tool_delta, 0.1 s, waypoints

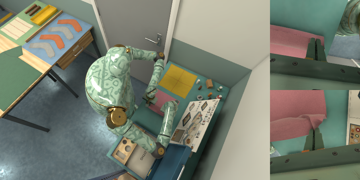R 182 1178 348, -1 100 4, 84 3 -54, 2. L 46 1177 438, -7 99 -12, -84 1 55, 2. Base. Camera 1288, -5 90 44, 100 6 0

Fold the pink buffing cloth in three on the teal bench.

R521500503498477501498 L478501499499508500498 B500500500
